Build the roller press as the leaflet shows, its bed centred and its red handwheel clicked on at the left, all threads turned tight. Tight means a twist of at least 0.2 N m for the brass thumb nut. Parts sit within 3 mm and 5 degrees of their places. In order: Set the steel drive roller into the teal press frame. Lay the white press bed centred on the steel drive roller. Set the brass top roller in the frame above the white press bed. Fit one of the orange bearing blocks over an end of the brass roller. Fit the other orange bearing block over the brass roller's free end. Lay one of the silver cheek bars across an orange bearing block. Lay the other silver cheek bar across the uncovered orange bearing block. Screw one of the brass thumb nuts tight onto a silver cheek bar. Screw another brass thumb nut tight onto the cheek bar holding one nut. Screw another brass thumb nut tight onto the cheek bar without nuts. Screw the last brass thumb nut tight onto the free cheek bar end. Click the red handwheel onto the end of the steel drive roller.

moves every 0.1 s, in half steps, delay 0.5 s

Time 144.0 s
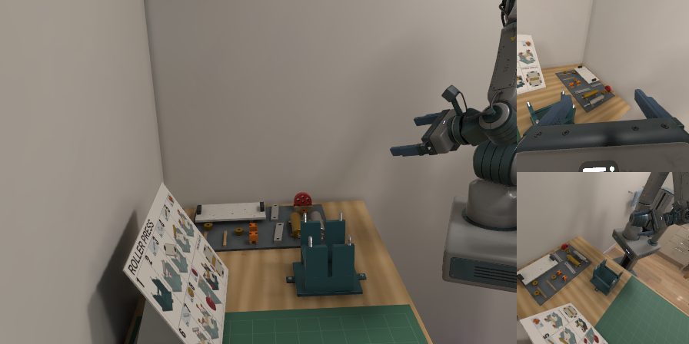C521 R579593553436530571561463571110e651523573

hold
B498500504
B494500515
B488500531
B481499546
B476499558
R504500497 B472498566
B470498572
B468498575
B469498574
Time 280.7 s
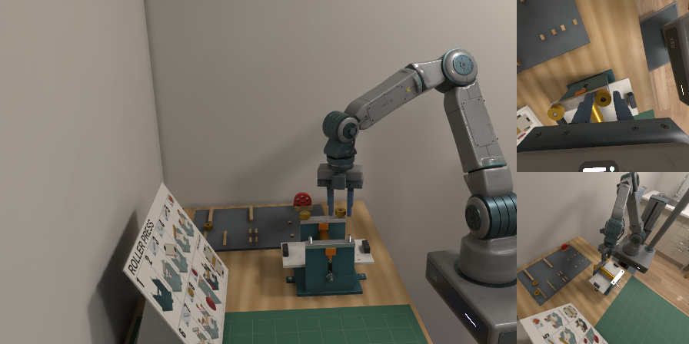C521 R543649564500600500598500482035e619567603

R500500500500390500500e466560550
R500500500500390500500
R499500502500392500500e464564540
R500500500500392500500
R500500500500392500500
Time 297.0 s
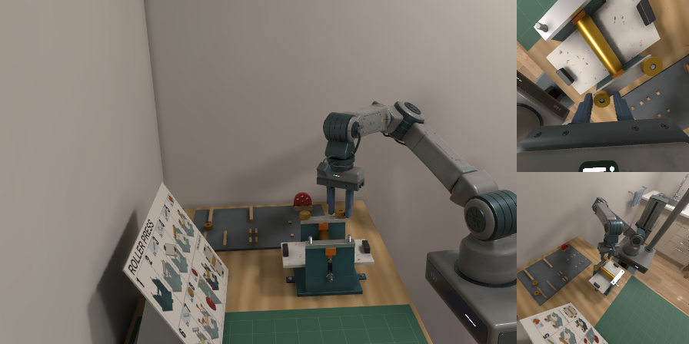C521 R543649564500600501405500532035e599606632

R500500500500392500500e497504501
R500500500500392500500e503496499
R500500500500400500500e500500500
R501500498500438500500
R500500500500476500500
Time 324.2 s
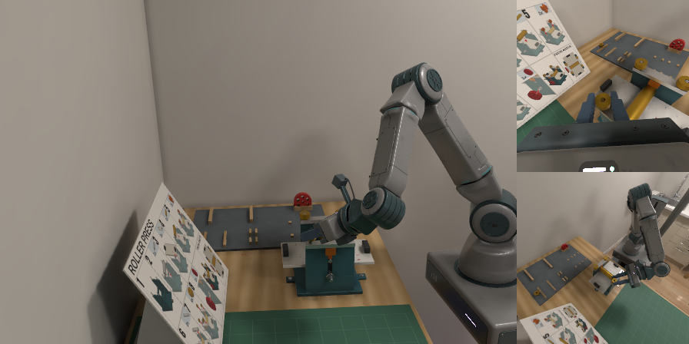C521 R520646532438554557568501573026e588568566

hold
hold
hold
R500500500498500499511
hold
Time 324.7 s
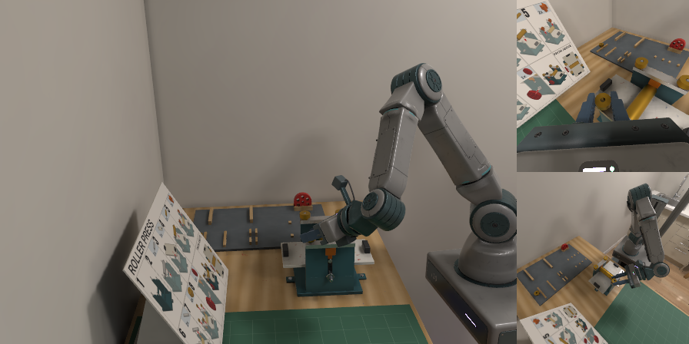C521 R520647532438553557568501573026e588568566

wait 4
R500488500
R500478500496500495500
R503482499483500481500
R505492498468500467500
R505494496460500457500e512504561
R506496494455500453500
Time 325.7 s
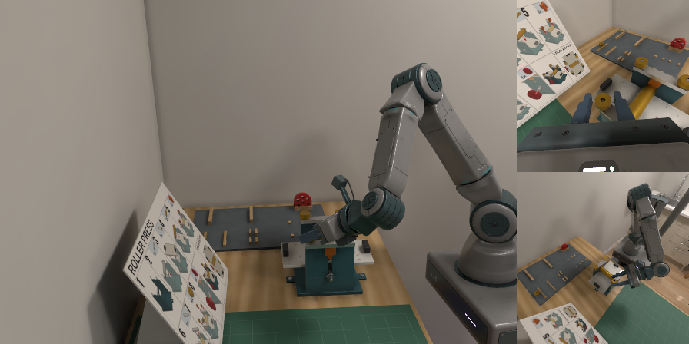C521 R520646532438554557568501573037e589568566

R505498496454500450500
R505498496455498453500e464548574
R502498496457498454500
R500500500461500458500
R499500502472500468500
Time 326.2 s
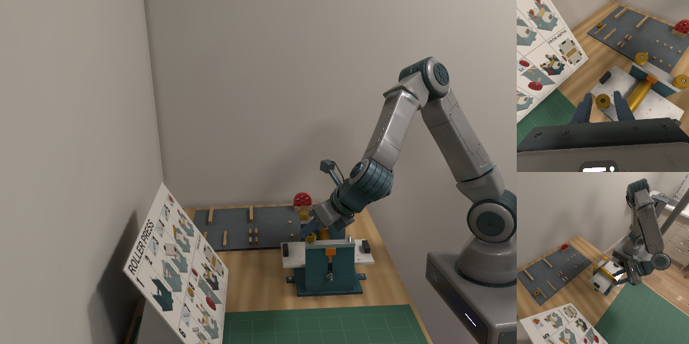C521 R521643531455579541569501573037e593567578

R499500502482500479500
hold
hold
R501500498500500500500
hold
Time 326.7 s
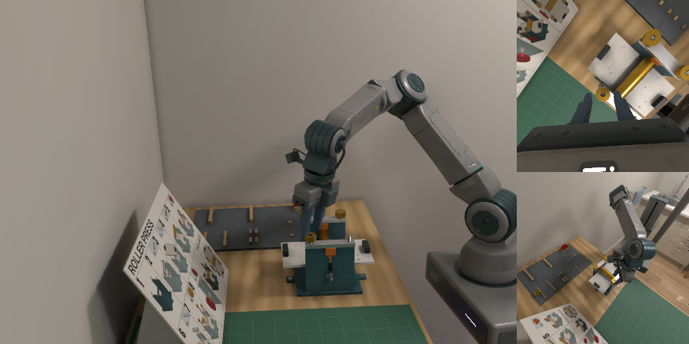C521 R522642530493600506568501573037e584580594

R500502500
R502508501500498500500
R500514500500496500500
R500520500
R501520498
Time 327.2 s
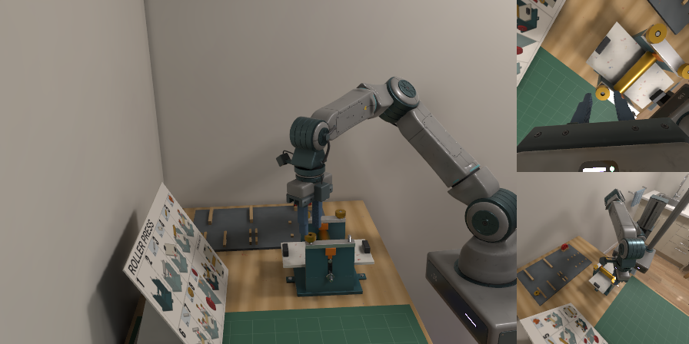C521 R522642530500600500568500573037e582582595

R500518500
R500516500
hold
hold
hold
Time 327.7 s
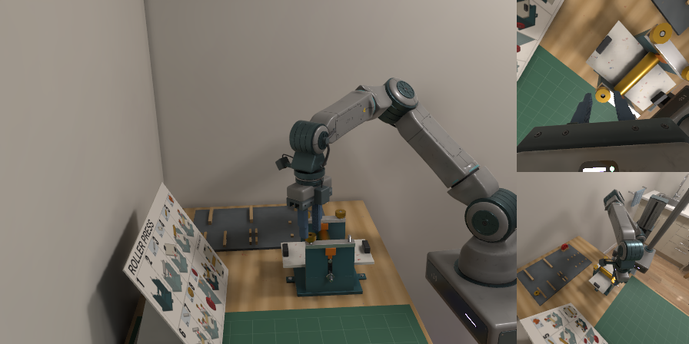C521 R522646530500600500567500574037e582583596

R500500500499500502478
hold
R500500500500500500500
hold
hold
